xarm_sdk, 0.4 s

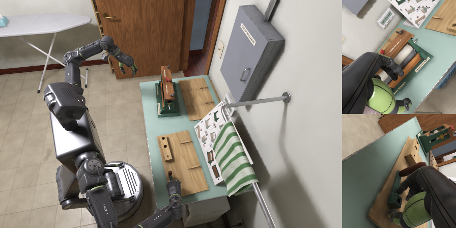R 400 -380 27, 35 10 -93, 8 99 14, 20, tips 14 23 124, 15 71 125, 7 43 74, -10 40 66, -22 39 59. L 398 331 321, 0 -1 -100, -83 56 0, 44, tips 15 -17 124, 24 -77 126, 6 -77 125, -10 -40 66, -21 -39 60. Base. Camera 216 -642 1212, 27 52 -81, 91 -42 3
right.set_servo_cartesian([400.1, -379.9, 26.6, 171.4, 19.7, 172.2])
right.set_gripper_position(175)
right.move_thumb(14.4, 22.7, 124.2)
right.move_index(15.1, 71.5, 125.0)
right.move_middle(6.5, 43.4, 73.7)
right.move_ring(-10.3, 39.7, 65.9)
right.move_little(-21.5, 38.7, 59.3)
left.set_servo_cartesian([397.9, 330.7, 320.7, -179.8, -0.3, -124.3])
left.set_gripper_position(392)
left.move_thumb(14.7, -17.4, 124.5)
left.move_index(23.7, -76.7, 125.7)
left.move_middle(5.9, -76.5, 125.4)
left.move_ring(-9.9, -39.9, 65.8)
left.move_little(-21.0, -38.8, 59.7)
base.move(0.0, 0.0, 0.0)

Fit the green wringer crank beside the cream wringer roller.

right.set_servo_cartesian([400.1, -379.8, 26.5, 171.4, 19.7, 172.2])
right.set_gripper_position(117)
right.move_thumb(15.4, 26.7, 124.2)
right.move_index(15.1, 67.5, 125.0)
right.move_middle(6.5, 43.1, 74.0)
right.move_ring(-10.4, 39.8, 66.1)
right.move_little(-21.0, 38.6, 58.8)
left.set_servo_cartesian([398.0, 330.7, 320.6, -179.9, -0.3, -124.3])
left.move_thumb(14.7, -17.2, 124.5)
left.move_index(23.5, -77.5, 125.3)
left.move_ring(-10.0, -39.8, 65.7)
left.move_little(-21.5, -38.9, 59.1)
base.move(0.2, 0.1, 0.0)
